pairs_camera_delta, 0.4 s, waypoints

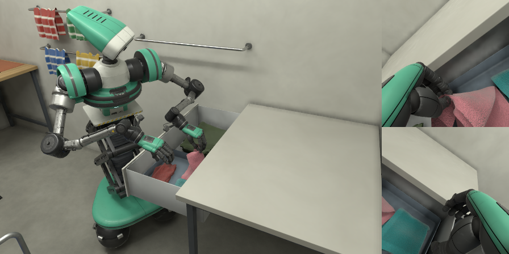R -116 136 1252, 33 80 50, 89 -9 -45, 60, tips 15 10 125, 21 84 126, 4 84 125, -12 85 121, -28 86 109. L 40 115 1444, 26 88 38, -85 3 52, 0, tips 12 -45 122, 21 -57 126, 3 -57 126, -13 -49 122, -28 -51 109. Base. Camera 976, -4 -87 -50

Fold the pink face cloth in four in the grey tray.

R: position x=+0 y=+0 z=+0 rotation rx=+0.0 ry=+0.0 rz=+0.5 grip=+1 thumb thumb_x=+0 thumb_y=-1 thumb_z=+0 index index_x=+0 index_y=+1 index_z=+0 middle middle_x=+0 middle_y=+1 middle_z=+1 ring ring_x=+0 ring_y=+0 ring_z=+0 little little_x=+0 little_y=+0 little_z=+0 | L: position x=+19 y=+19 z=+1 rotation rx=-1.6 ry=+1.8 rz=-2.9 thumb thumb_x=+5 thumb_y=-20 thumb_z=-9 index index_x=-1 index_y=+18 index_z=-7 middle middle_x=+2 middle_y=+10 middle_z=-5 ring ring_x=+0 ring_y=-1 ring_z=+0 little little_x=+0 little_y=-1 little_z=+0 | base forward=+0 left=+0 turn_left=+0.0
